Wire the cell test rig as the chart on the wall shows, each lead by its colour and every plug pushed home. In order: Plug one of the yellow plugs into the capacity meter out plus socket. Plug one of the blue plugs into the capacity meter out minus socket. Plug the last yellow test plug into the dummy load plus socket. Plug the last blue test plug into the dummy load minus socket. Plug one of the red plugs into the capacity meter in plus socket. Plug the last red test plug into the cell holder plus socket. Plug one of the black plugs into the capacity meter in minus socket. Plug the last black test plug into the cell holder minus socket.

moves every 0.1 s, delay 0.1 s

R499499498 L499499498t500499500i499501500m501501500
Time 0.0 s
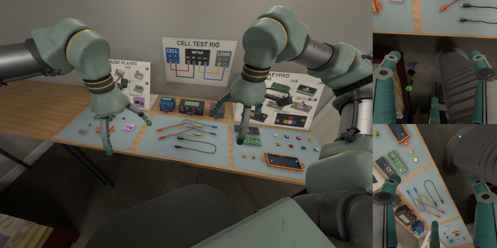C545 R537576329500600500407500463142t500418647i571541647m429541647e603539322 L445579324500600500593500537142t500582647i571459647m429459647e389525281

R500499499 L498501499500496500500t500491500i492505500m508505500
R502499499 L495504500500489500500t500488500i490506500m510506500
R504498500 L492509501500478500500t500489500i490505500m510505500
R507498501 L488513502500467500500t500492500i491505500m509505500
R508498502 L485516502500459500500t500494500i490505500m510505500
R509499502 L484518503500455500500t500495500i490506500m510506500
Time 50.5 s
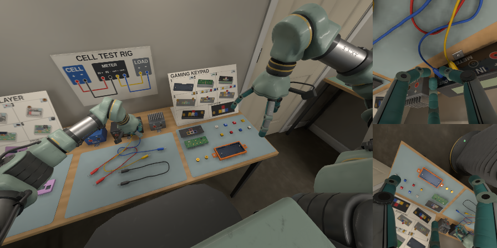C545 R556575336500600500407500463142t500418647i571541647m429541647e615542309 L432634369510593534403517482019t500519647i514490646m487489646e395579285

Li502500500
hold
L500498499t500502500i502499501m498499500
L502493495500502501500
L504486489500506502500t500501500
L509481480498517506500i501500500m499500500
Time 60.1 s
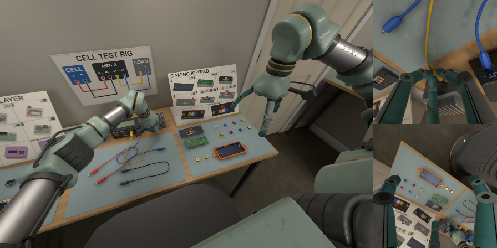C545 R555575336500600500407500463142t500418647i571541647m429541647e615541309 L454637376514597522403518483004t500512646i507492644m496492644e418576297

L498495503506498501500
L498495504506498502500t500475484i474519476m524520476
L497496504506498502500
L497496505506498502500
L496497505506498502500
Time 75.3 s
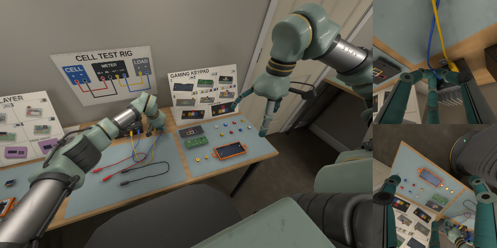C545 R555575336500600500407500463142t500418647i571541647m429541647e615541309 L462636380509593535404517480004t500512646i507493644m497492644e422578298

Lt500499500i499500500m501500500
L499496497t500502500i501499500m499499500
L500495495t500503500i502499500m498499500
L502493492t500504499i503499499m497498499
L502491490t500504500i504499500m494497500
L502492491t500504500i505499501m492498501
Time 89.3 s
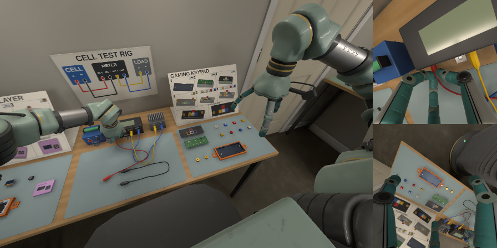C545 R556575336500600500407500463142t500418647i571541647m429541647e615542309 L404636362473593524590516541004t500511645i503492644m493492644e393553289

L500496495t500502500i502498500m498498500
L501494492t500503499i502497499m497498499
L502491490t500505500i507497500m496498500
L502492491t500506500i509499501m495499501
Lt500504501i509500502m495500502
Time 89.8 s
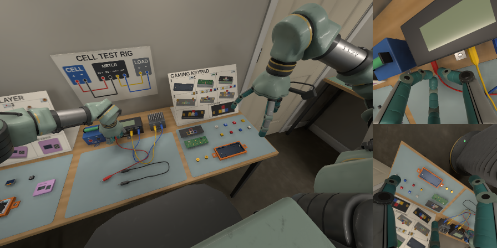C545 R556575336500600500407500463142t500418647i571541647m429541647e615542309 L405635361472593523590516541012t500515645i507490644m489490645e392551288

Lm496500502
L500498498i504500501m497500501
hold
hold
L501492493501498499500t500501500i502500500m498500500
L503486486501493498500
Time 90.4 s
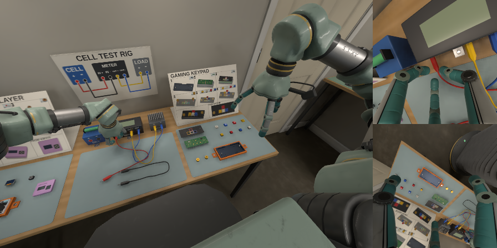C545 R556575336500600500407500463142t500418647i571541647m429541647e615542309 L405634359472593523590516541023t500519646i517490646m484490647e391550288

L505482476503481493500
L507482468504468489500t500501500
L508484461505457486500
L509487456504452486500
L510490452503451486500
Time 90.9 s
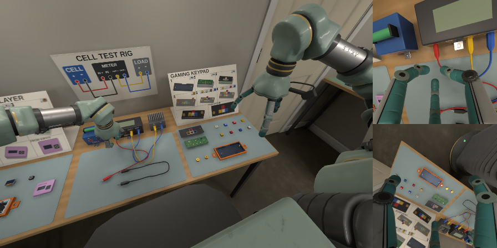C545 R556575336500600500407500463142t500418647i571541647m429541647e615542309 L407628351475595520576506564025t500521646i518490646m482490647e386546284

L510493450503450487500
L510496449502450488500
L510499449501449490500
L509502451501449491500
L509505455500449492500
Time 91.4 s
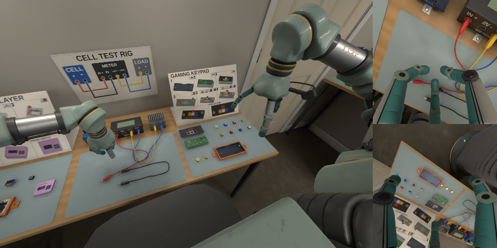C545 R556575336500600500407500463142t500418647i571541647m429541647e615542309 L411626332482598509520494598026t500521646i518490646m482490647e377548275

L507508460500449492500
L506510466499450493500
L504511475498455495500
L503511483498462496500
L501509491498471498500
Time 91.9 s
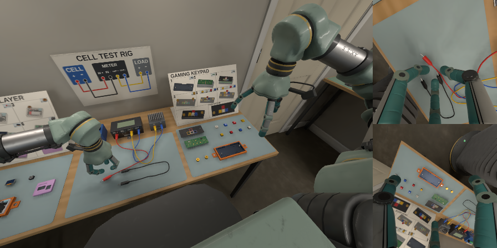C545 R556575336500600500407500463142t500418647i571541647m429541647e616542309 L415629317490599500453496588026t500521646i518490646m482490647e371556269

L500507495498479498500
L500503498499488499500
L500501498
hold
hold
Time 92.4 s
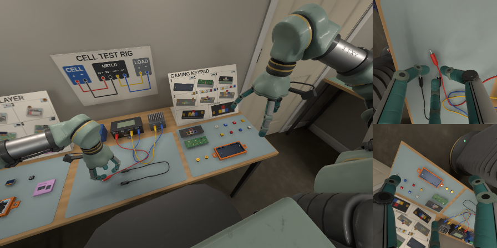C545 R556575336500600500407500463142t500418647i571541647m429541647e616542309 L415632314493600495430499571026t500521646i518490646m482490647e371560268

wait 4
L497503498
L495508496
L492514494
L492518494
L493520495
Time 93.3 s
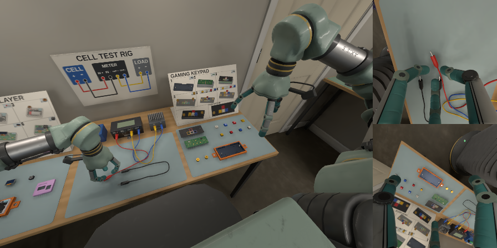C545 R556575336500600500407500463142t500418647i571541647m429541647e615542309 L414634314493600495430499571026t500521646i518490646m482490647e370561267

L496519496
L498516497
L499512498
L500508499
hold
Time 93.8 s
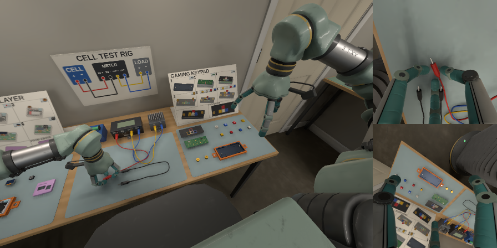C545 R556575336500600500407500463142t500418647i571541647m429541647e616542309 L412642313493600495430499571026t500521646i518490646m482490647e370566266

Lm499499500
hold
Lm498499501
hold
Lt500496500i496502500m502501501
hold
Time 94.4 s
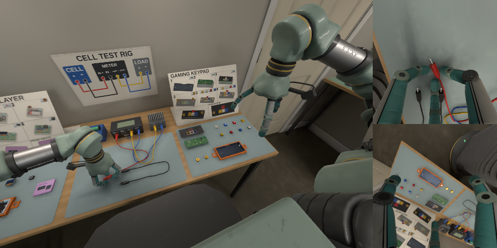C545 R556575336500600500407500463142t500418647i571541647m429541647e615542309 L413643313493600495430499572025t500521646i518490646m483490645e370566266

L499500498500499500500t500496500
Lt500496500i496502500m503502501
Lt500496500i496502500
Lt500496500i496502500m503502500
Lt500501500i501500500m504502500
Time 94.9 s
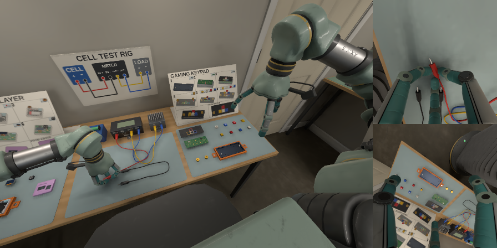C545 R556575336500600500407500463142t500418647i571541647m429541647e615542309 L413642313493600495430499571015t500515647i513492647m486492646e370566266

Lt500495498i494504497m506504498
Lt500487493i484510490m516509491
Lt500479489i475515483m523514484
Lt500479488i478514483m523514482
Lm519514485
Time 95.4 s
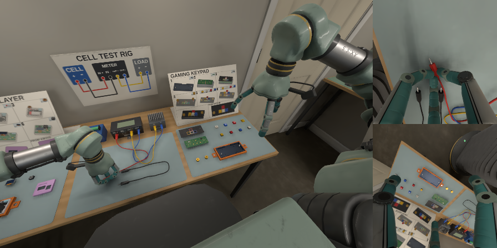C545 R556575336500600500407500463142t500418647i571541647m429541647e615542309 L413643313493600495430499571004t500513646i505493644m494493644e370566266

hold
hold
L499495499
L498489499500501500500
L497482500500505500500
L495477501500511500500
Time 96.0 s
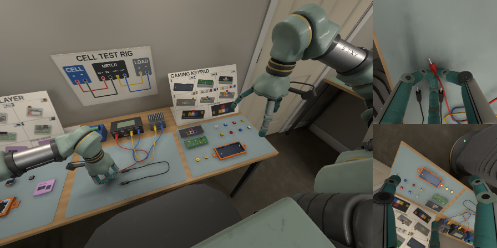C545 R556575336500600500407500463142t500418647i571541647m429541647e615542309 L412642313493600495430499571004t500512645i505493644m494493644e370566266

L492476502500522501500
L488476504499532502500
L484479505499539502500
L481482507499542503500
L477486508498543503500
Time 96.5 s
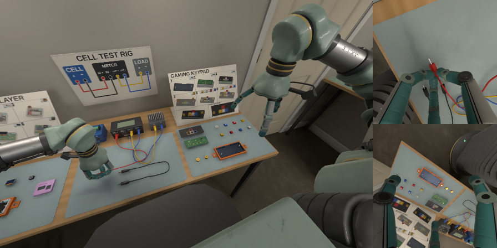C545 R556575336500600500407500463142t500418647i571541647m429541647e616542309 L409633314490599497453498588004t500512645i505493644m494493644e369558265

L475489510498543504500
L472492511497543504500
L470494511497543504500
L469496512496543504500
L468498513496543505500
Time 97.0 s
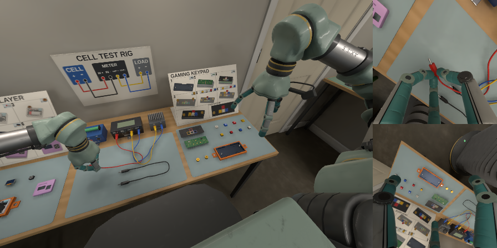C545 R556575336500600500407500463142t500418647i571541647m429541647e616542309 L399630318485599501510501600004t500512645i505493644m494493644e368550264

L469500513495543505500
L470501513495543506500
L474502512495543506500
L477503511495542506500
L482504509495537506500
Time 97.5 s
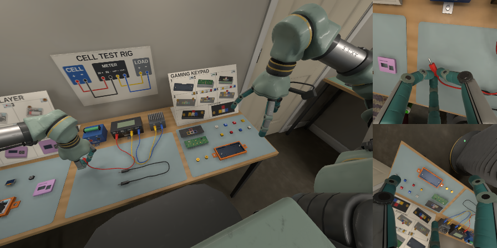C545 R556575336500600500407500463142t500418647i571541647m429541647e616542309 L388630324480598505562509578004t500512645i505493644m494493644e368546264

L487504507495531505500
L492504505496523504500
L496502503498517503500
L499501501499510502500
hold
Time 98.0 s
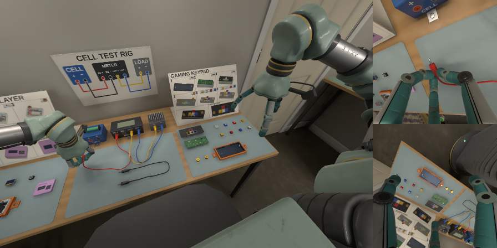C545 R556575336500600500407500463142t500418647i571541647m429541647e616542309 L382632327476597508587518545004t500512645i505493644m494493644e369545265

hold
hold
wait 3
L497500508
L494502517
L490504530
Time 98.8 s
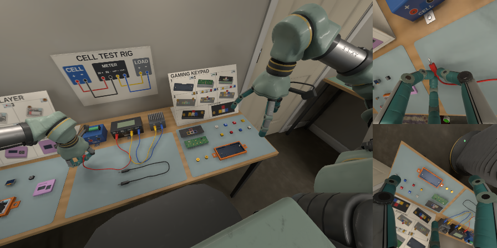C545 R556575336500600500407500463142t500418647i571541647m429541647e616542309 L382632328475597509589519542004t500512645i505493644m494493644e369545265

L487506537500499499500
L486509540
L487511538
L490510530
L492507523
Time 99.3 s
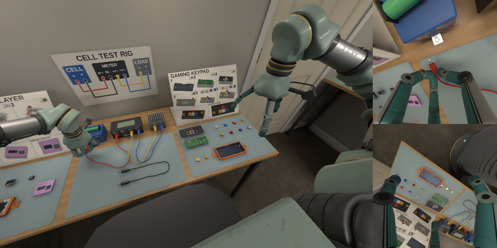C545 R556575336500600500407500463142t500418647i571541647m429541647e616542309 L378635342476597508589518542004t500512645i505493644m494493644e376550274

L494503516
L495501512
L496499508
L497499506
hold
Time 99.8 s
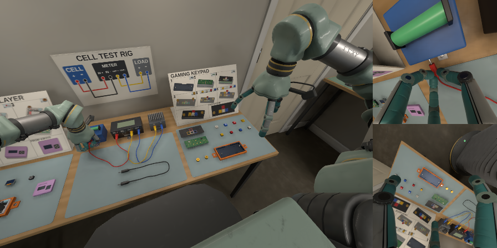C545 R556575336500600500407500463142t500418647i571541647m429541647e616542309 L375637349476597508589518542004t500512645i505493644m494493644e381554279

L499499501
hold
hold
L499498500t500478487i478517481m522516481
L499497501502500501500t500475484i476519477m525517477
L498496503503501501500i475519476m525518476
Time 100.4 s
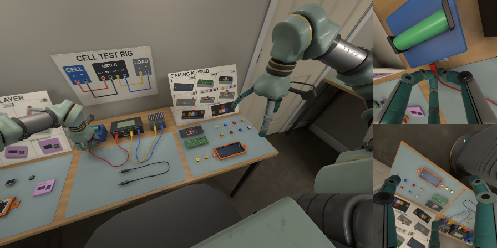C545 R556575336500600500407500463142t500418647i571541647m429541647e616542309 L375637350476597508589518542004t500512645i505493644m494493644e381554280

L498495504505502502500
L497495504505502502500t500475484
L497496504505502502500m526518476
L497496505506502502500
L497497506506502502500
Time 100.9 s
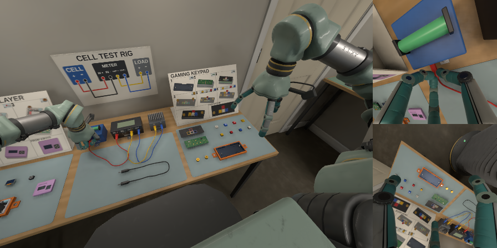C545 R556575336500600500407500463142t500418647i571541647m429541647e616542309 L375636352474596513589518541004t500512645i504492643m493493644e380553279

L496497507506502502500
L496497508506501502500
L497497507506500501500
L496496507
hold
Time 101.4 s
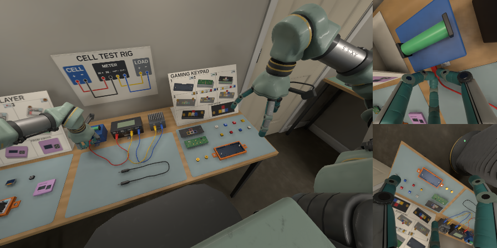C545 R556575336500600500407500463142t500418647i571541647m429541647e615542310 L374637354473594519590517541004t500512645i503492643m493493644e379554278

hold
hold
L498497501
L500497496
L500497495
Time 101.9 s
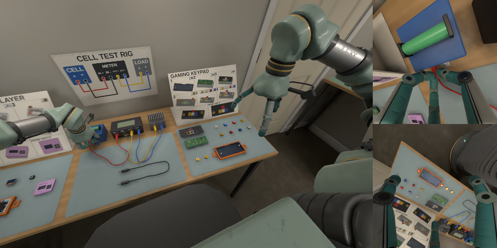C545 R555575337500600500407500463142t500418647i571541647m429541647e615542310 L374636354473594520590517541004t500512645i503492643m493493644e378554278

hold
L500497496
hold
hold
hold
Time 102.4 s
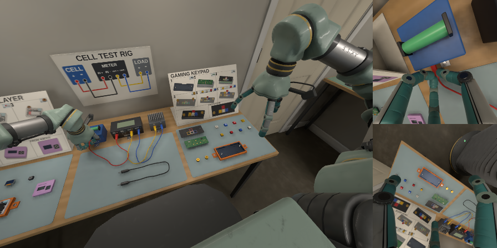C545 R556575336500600500407500463142t500418647i571541647m429541647e616542309 L374636352473594522590516541003t500512645i503493644m493493644e377553275

L500497498t500477486i478517479m523517479
L499496498t500489494i491509491m511509491
L500496497t500503499i507500500m496500500
L500495495t500508502i513496503m490497503
L502493492t500508502i512497504m490497503
L502492490t500506502i509497503
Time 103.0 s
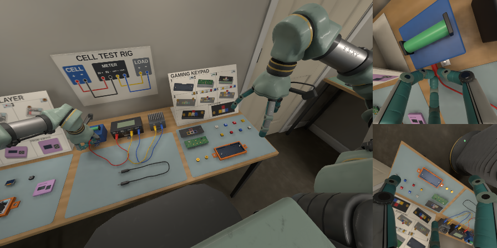C545 R556575336500600500407500463142t500418647i571541647m429541647e616542309 L374635352473594522590516541009t500515645i509493644m490493644e377553275

L502492491t500502500i505499501
Li502499500
Lt500499500
hold
hold
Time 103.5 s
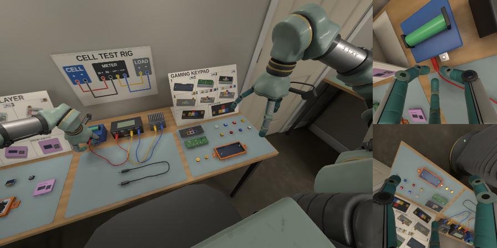C545 R556575336500600500407500463142t500418647i571541647m429541647e616542309 L375633350473594522590516541024t500520647i518490647m483490647e375551273

hold
L505493494500499500500t500501500m499499500
L511487489501495499500
L524482482502484495500
L536481476503472490500
L547483472503464488500
L553487470503461488500
